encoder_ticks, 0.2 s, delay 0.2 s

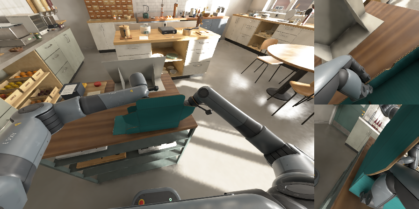R joints 22 53 -23 111 96 -76 -55, 485 -155 894, -1 15 -99, -4 99 15, 21, tips 17 32 122, 26 69 124, 6 70 124, -15 74 121. L joints 68 40 -72 97 57 -80 76, 596 35 914, -29 -2 -96, -95 -8 29, 0, tips 16 -37 123, 24 -51 124, 6 -51 123, -13 -51 120. Torso joints 659. Base. Camera 127 -7 1414, 69 -6 -72, -9 -100 0
2295,2650,1784,3309,3141,1186,1424,21,17,32,122,26,69,124,6,70,124,-15,74,121,2818,2509,1229,3149,2696,1141,2914,0,16,-37,123,24,-51,124,6,-51,123,-13,-51,120,659,0,0,2048

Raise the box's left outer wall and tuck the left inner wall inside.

2299,2649,1781,3300,3138,1183,1420,5,18,44,119,24,59,122,6,64,123,-15,71,121,2811,2502,1221,3139,2697,1147,2912,0,20,-62,113,23,-39,119,6,-46,121,-13,-49,119,658,0,0,2048
